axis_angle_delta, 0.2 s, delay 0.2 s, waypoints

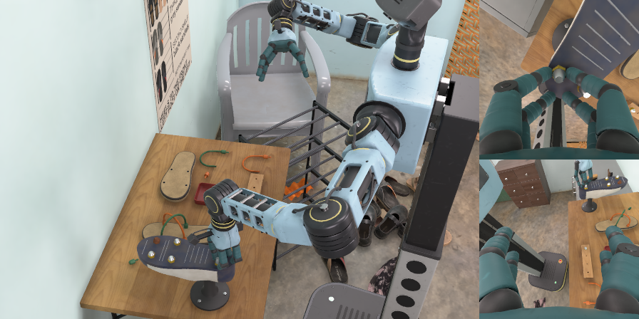R 389 -101 418, -30 80 -51, 95 24 -19, 112, tips 19 -66 131, 19 66 131, -19 66 131, -19 -66 131. L 361 414 180, 0 0 -100, 72 -70 0, 15, tips 18 15 131, 19 -16 131, -19 -12 130, -19 12 130. Base. Camera -13 1266 1341, 27 -70 -66, -93 -37 0

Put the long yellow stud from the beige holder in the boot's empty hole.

right position: 0.0 0.0 0.0
left position: -0.4 0.7 -0.1; rotation: 0.00 0.00 -1.00 23.0; gripper: 0.0; thumb: 0.0 -0.5 -0.1; index: 0.0 0.8 -0.3; middle: 0.0 0.5 -0.2; ring: 0.0 -0.5 -0.2
base: 0.0 0.0 0.0
